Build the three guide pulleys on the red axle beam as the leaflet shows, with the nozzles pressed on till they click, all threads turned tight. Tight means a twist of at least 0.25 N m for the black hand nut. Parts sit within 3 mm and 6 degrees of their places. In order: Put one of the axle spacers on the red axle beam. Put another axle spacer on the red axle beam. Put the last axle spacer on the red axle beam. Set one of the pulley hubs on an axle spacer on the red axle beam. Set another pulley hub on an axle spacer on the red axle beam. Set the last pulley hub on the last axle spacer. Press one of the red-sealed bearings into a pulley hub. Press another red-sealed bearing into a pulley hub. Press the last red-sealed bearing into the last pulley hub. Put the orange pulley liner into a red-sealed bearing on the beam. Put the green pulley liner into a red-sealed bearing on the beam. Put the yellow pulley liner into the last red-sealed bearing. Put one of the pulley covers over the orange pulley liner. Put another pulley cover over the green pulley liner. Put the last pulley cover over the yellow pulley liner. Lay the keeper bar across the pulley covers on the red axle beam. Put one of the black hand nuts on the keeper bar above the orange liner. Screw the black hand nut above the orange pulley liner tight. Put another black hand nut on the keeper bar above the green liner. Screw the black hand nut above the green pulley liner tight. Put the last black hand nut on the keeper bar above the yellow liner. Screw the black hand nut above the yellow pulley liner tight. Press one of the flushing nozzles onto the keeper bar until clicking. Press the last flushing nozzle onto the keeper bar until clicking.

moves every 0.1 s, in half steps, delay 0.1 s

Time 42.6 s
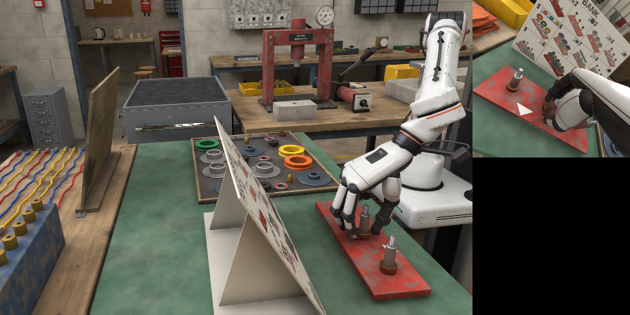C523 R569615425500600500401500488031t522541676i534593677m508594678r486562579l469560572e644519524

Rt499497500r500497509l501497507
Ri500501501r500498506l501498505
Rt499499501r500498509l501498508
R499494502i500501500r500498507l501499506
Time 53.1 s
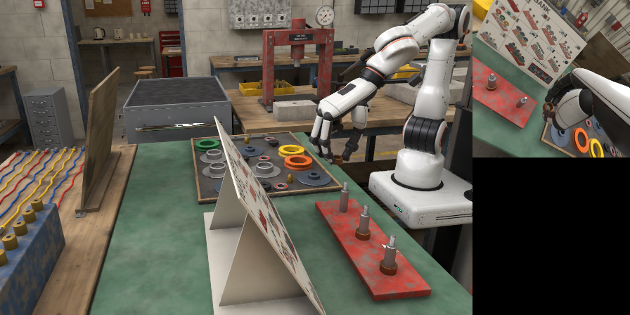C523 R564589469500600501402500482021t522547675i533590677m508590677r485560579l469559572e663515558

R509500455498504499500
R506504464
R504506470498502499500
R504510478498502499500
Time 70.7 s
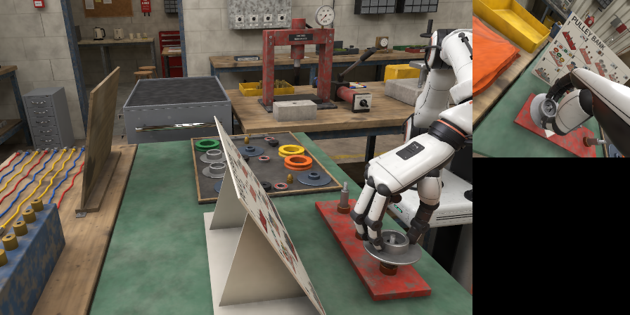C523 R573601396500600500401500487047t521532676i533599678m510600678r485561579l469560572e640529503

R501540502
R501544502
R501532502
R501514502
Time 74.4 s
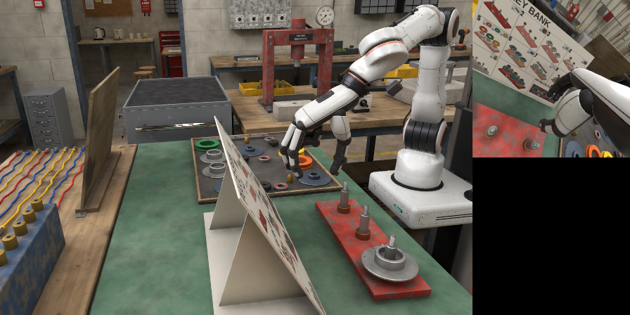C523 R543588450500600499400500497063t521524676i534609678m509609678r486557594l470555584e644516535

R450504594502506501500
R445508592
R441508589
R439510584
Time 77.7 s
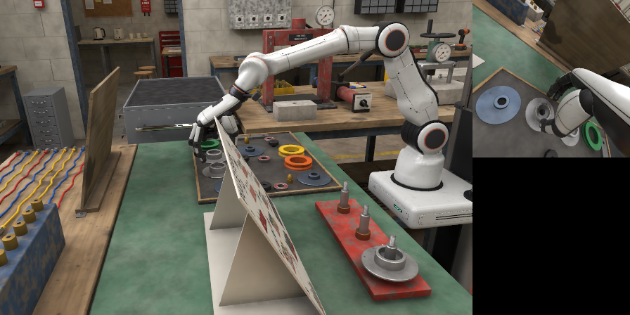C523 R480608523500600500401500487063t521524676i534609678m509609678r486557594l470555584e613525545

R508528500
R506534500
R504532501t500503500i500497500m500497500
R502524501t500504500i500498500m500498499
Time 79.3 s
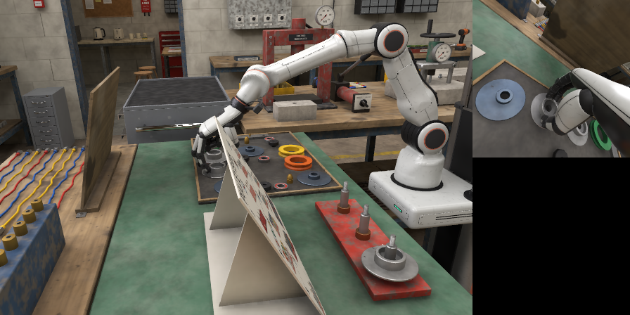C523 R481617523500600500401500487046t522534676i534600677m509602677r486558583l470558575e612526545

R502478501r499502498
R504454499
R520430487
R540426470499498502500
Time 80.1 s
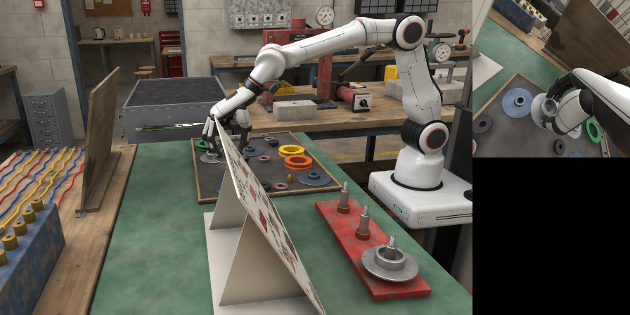C523 R493600513499600500401499486046t522534676i533600677m509602677r486560580l469559572e626520544

R587480429501496498500
R585480428
R585480427
R584480424501498498500
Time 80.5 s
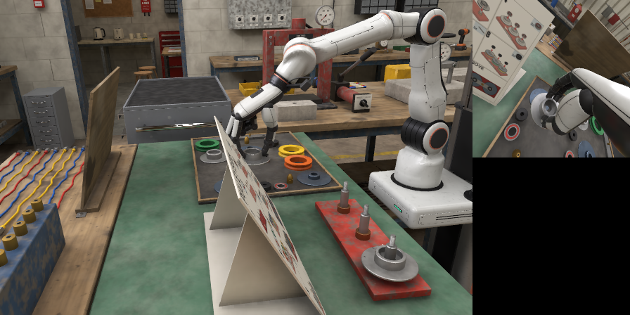C523 R511596497499600500401499485046t522534676i533600677m509602677r486560580l469559572e639516544

R580482425
R579484421499498498500
R574484415
R571486412
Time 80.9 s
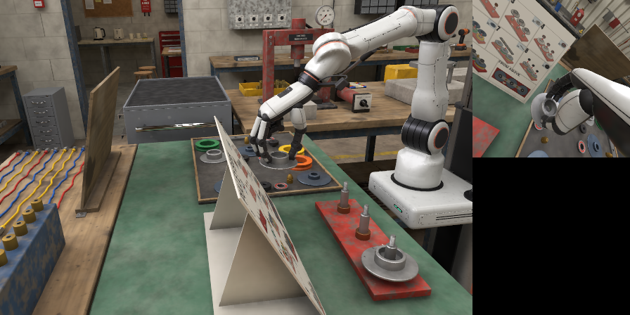C523 R529592480499600500401499484046t522534676i533600677m509602677r486560580l469559572e648515545

R567486411499500498500
R567488411499502498500
R567488411
R566488415
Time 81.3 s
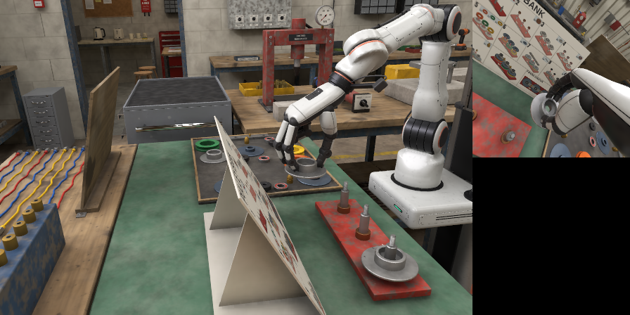C523 R544590460499600500401499485046t522534676i533600677m509602677r486560580l469559572e649515543

R562488422500502500500
R556490427
R550492435499500498500
R543496446499500498500
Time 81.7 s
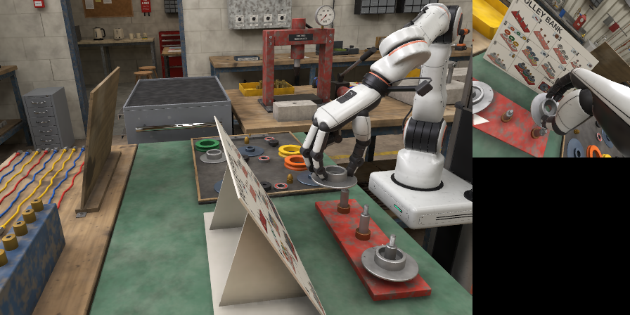C523 R557587442498600501401499486046t522534676i533600677m509602677r486560580l469559572e647516537

R536498452i499488498m499485496r500501499
R532500459
R526504468
R522506473498500499500
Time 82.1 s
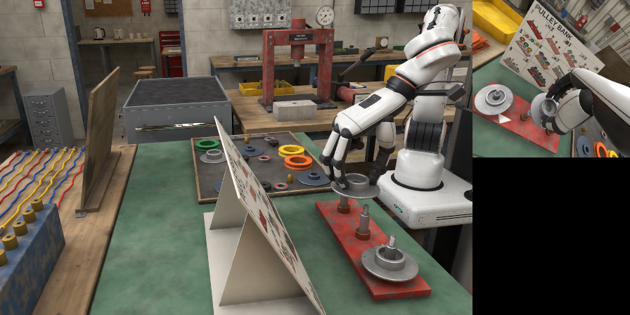C523 R565588431499600501401499487046t522534676i534600678m508602678r486561580l469559572e646517531

R516510480
R512510487
R508508494
R505508497
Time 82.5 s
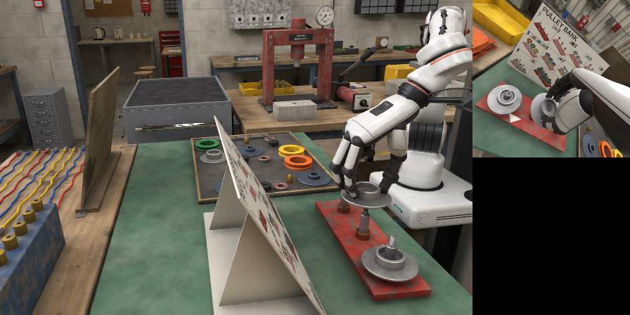C523 R569590425499600500401499487046t522534676i534600678m508602678r486561580l469559572e646518528

R502506501
R502504501
hold
hold
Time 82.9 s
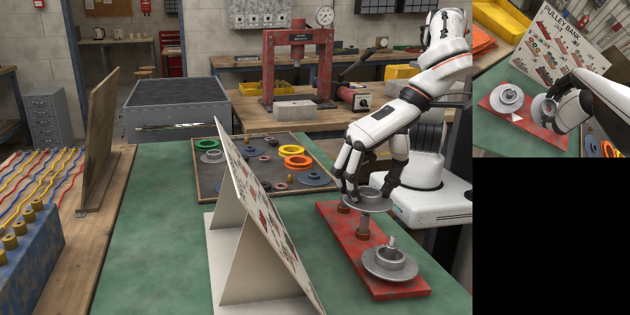C523 R569592425500600500401500487046t522534676i534600678m508602678r486561580l469559572e646518528

R501498502
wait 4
R499496504
hold
R501498504500502500500
R501498502
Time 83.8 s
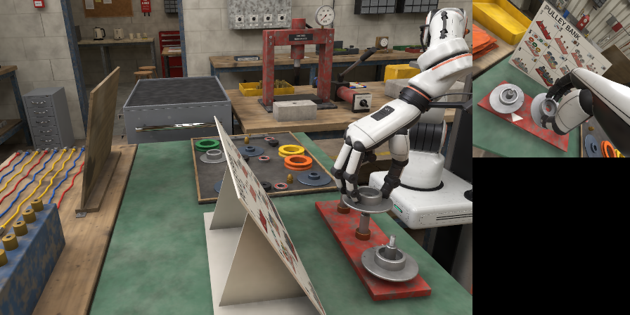C523 R569592425500600500401500487046t522534676i534600678m508602678r486561580l469559572e646518528

hold
hold
hold
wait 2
R499514502
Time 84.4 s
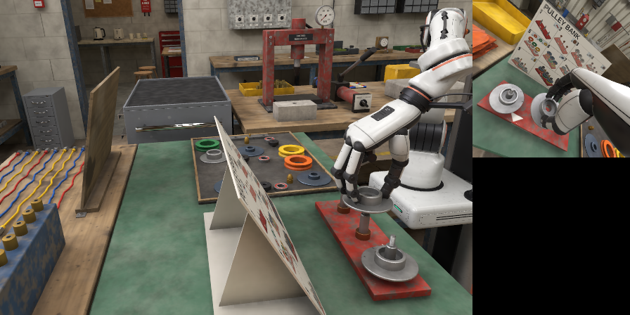C523 R569592425500600500401500487046t522534676i534600678m508602678r486561580l469559572e646518528

R499530502
R499534502
R501524502
R501518504
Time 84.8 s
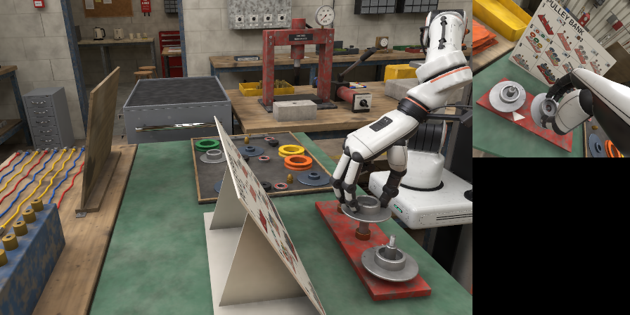C523 R569598425500600500401500487046t522534676i534600678m508602678r486561580l469559572e645518527

R501514502
hold
hold
hold
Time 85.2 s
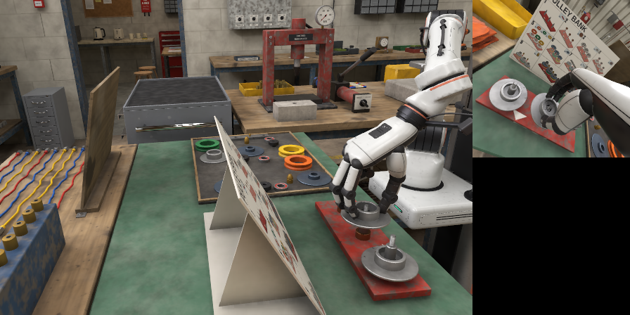C523 R569601425500600500401500487046t522534676i534600678m508602678r486561580l469559572e645518526

R501520502
R501540502
R501544502
R501532502
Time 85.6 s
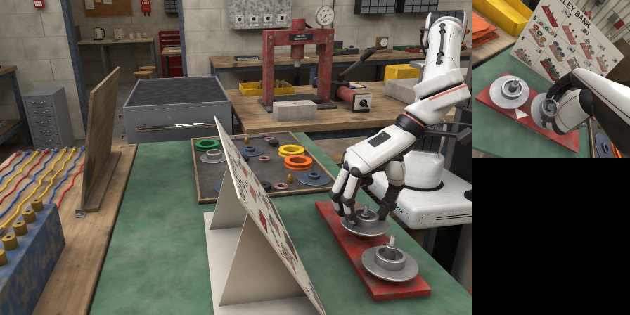C523 R569607425500600500401500488046t522534676i534600678m508602678r486561580l469559572e645518526

R501516502
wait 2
R499498502t501514497i499493499m500492498
Rt500499500i500499500m500499500
Ri500501500m500501500
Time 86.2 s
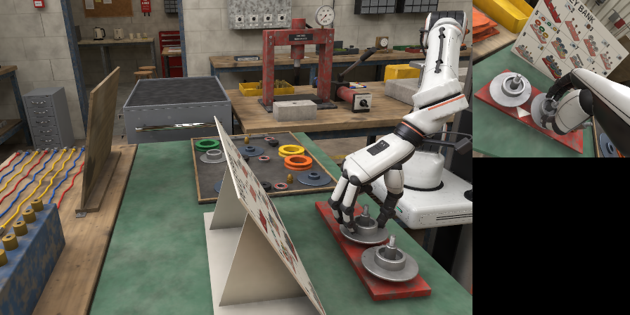C523 R569610425500600500401500487048t522533676i534601678m508602678r486561580l469559572e644519525

Rt500499500i500502500m500502500
Rt500499500i500502500m500502500
Rt500498500i500503500m500503500
Rt500493500i500505500m500505500r500500504l501498504
Rm500503500r500499506l500498505
Rt500496500r500495507l501497505
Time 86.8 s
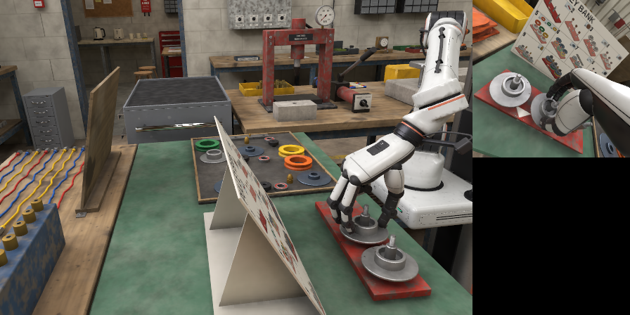C523 R569610425500600500401500487059t522527676i534606678m509608678r486560582l469558574e644519525

Rr500498507l501499506
R501498502r500501505l500500505
Rr500501505l500500504
R501484502l500500503
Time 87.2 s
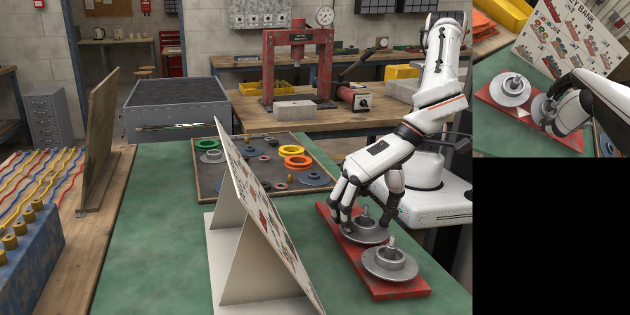C523 R569611425500600500401500487062t522525676i534608678m509608678r486559590l469556581e644519525

R501462502
R499434502i500501500r500499502l501500502
R499410502
R489408518
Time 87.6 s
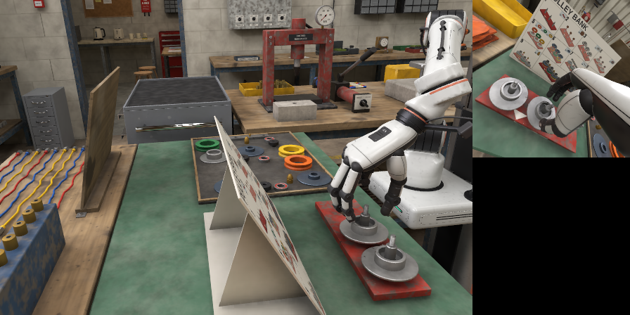C523 R569601425499600500401499487062t522525676i534608678m509608678r486557593l470556584e645518526

R468430547
R448460573501500498500
R439484584
R436500588
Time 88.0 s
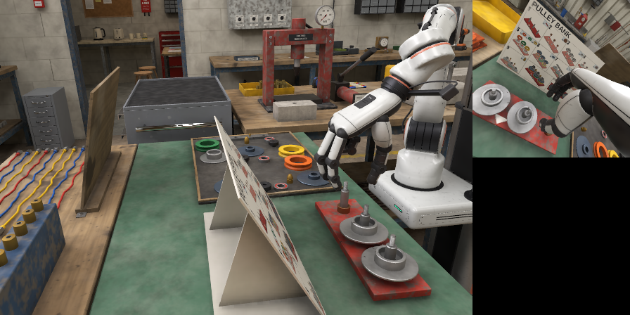C523 R561588436500600500401500487062t522525676i534609678m509608678r486557594l470556585e646516533

R437506588
R437508588
R437510588
R438510586
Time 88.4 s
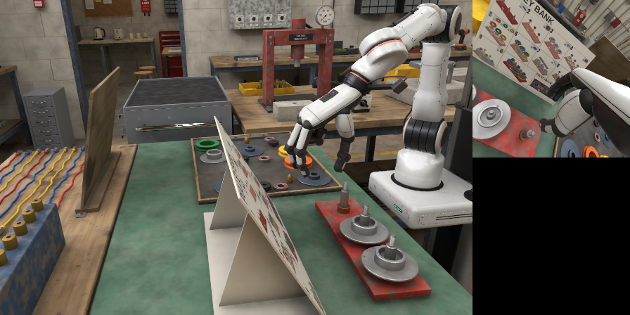C523 R547589455501600500401500487062t522525676i534609678m509608678r486557594l470556585e648515541

R436510588
R437510590
R437510588
R438510586
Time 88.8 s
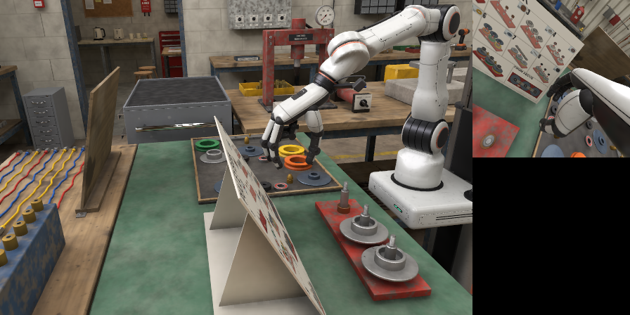C523 R533592474500600500401500487062t522525676i534609678m509608678r486557594l470556585e648515544

R439512584
R439512584500500500500
R438512586
R437510588
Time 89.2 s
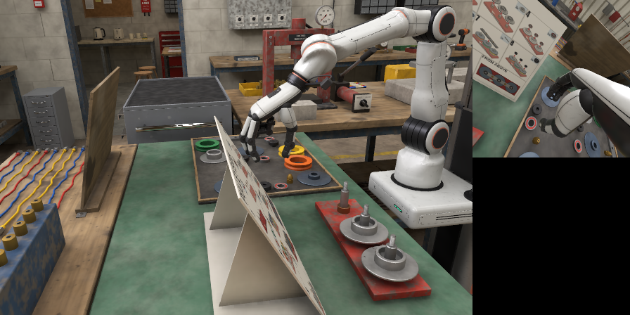C523 R519595493501600499401501487062t522525676i534609678m509608678r486557594l470556585e645515545

R438510586
R438510586
R438510586
R438508586
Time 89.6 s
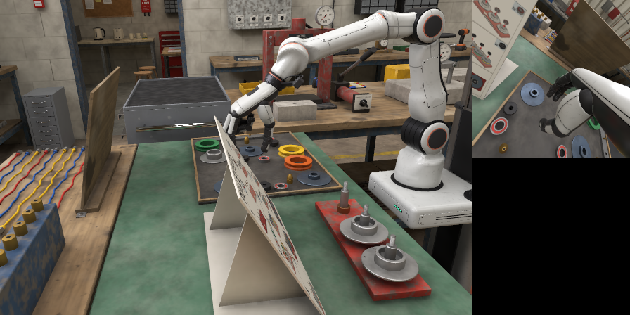C523 R505597512501600499401501487062t522525676i534609678m509608678r486557594l470556585e637516545

R439508584
R438508586
R436508588
R439508584
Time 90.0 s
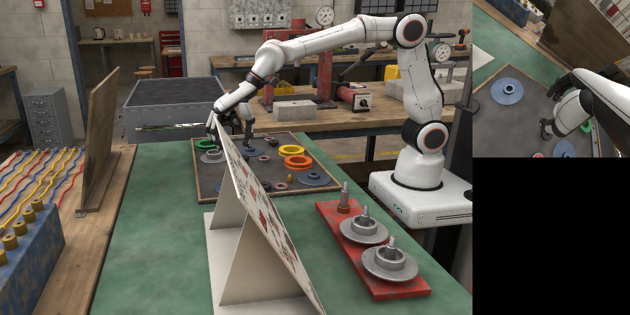C523 R491600531501600500401501487062t522525676i534609678m509608678r486557594l470556585e627519547

R445508576
R452510565
R462512554
R471516544
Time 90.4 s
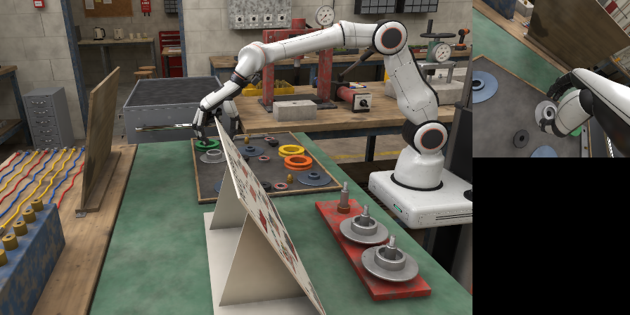C523 R479602547501600500401501487062t522525676i534609678m509608678r486557594l470556585e615524551

R479516531
R486516521
R492516512
R496512507
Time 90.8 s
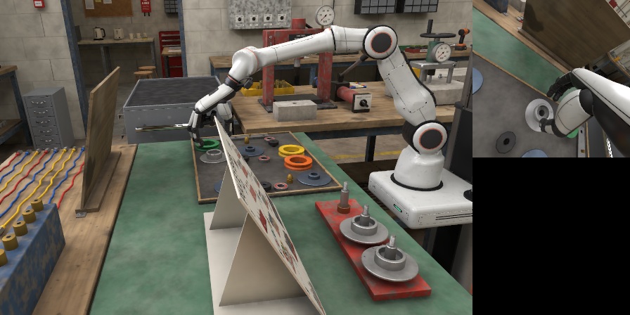C523 R475606553500600500401500487062t522525676i534609678m509608678r486557594l470556585e609528554

R499510502
R502504501
hold
R502498501
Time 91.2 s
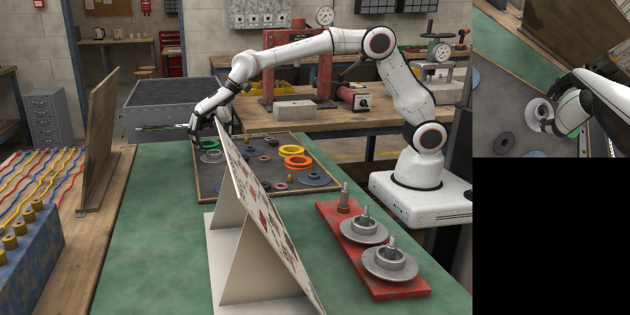C523 R474608554500600500401500487062t522525676i534609678m509608678r486557594l470556585e608528554

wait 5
R502498499
hold
R502498499
hold
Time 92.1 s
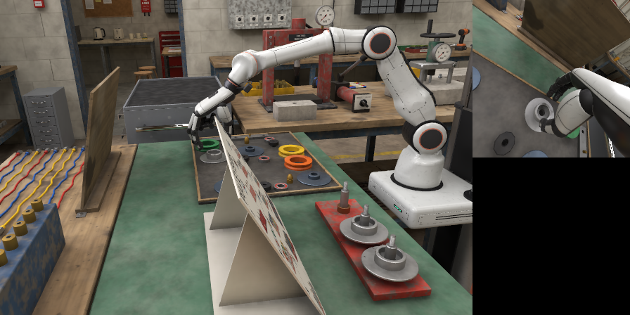C523 R474608553500600500401500487062t522525676i534609678m509608678r486557594l470556585e609528554

hold
R508518500
R512538501t500502501i500496500m500497500
R510540501t500504500i500497499m500497499r500500499l500500499
R504528501t500513498i499493499m500493498r500500497l500500497
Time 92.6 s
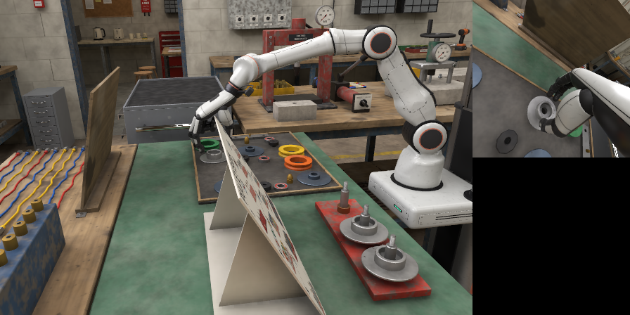C523 R476612553500600500401500487061t522525677i534608678m509608678r486557594l470556585e609528554

R502514501t500503500i500498500m500498500r499500500l500499500
Rt499498501i500501501m500501501r500500501
Rt499495501l501500502
Rt500501500i500497500m500498500
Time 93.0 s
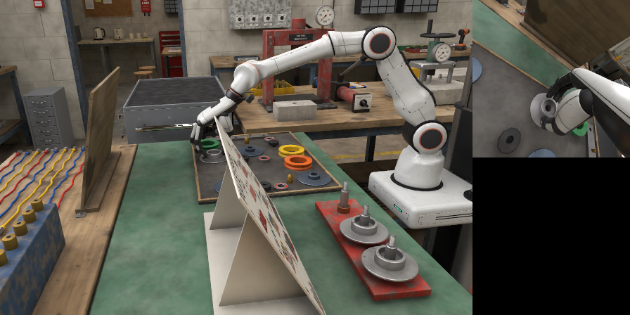C523 R476616554500600500401500487054t521529677i534605678m509605678r486557594l469555584e608528554

Rt500506500i500494500m500495500
Ri500494500m500495500
Rt500501500i500498500m501500500
Rt501511498i499494499m500495498r500500498l500500498
Rt502522494i499489497m500490496r500500496l500500496
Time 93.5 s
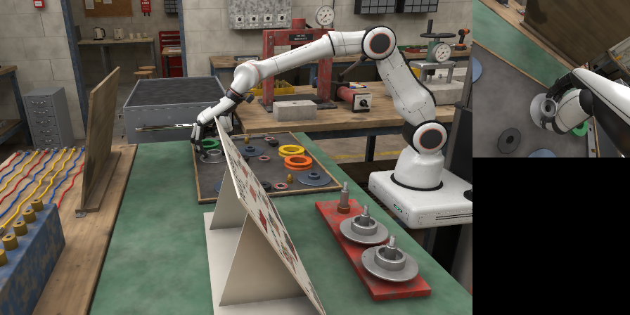C523 R476616554500600500401500487050t521530677i534601679m509603678r486557594l470556585e608528554

Rt502531491i498485496m499485495r500500496l501500496
Rt502530492r500500496l501501496
Ri498484496m500485495r500500496l501501496
Rr500500496
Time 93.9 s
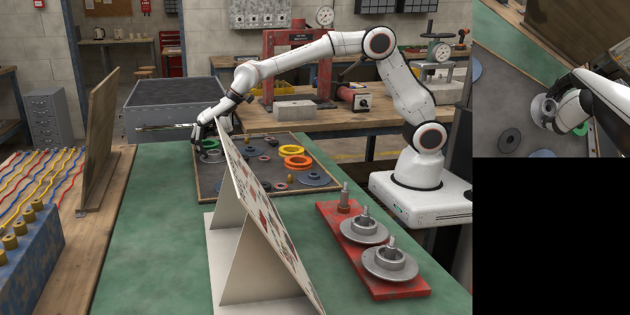C523 R476617554500600500401500487046t521533676i534600678m508602677r486557589l470556580e608528554

Rr500501496l500501497
R502492501t503530492m499485496r500501496l500501497
R502474501
R505454497r499501496l500501497
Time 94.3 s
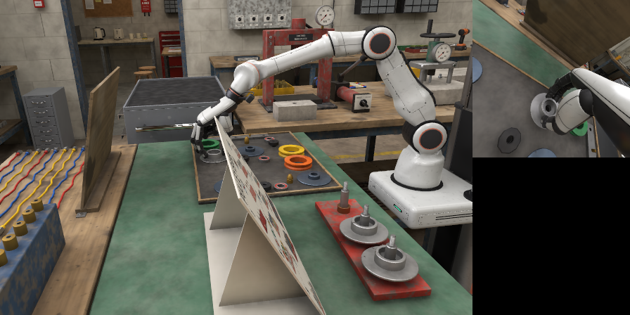C523 R476616554500600500401500487046t521533676i534600678m509601678r486558584l470558575e608528554

R518436480
R536430460
R556444441r500502499l500501499
R571464427
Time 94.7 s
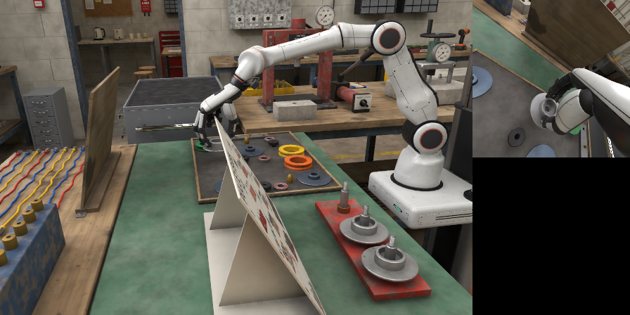C523 R481603548499600500401499487046t521533676i534600678m509601678r486558581l469559573e614525552

R575478419
R578482416r499502499
R578486416
R577486418
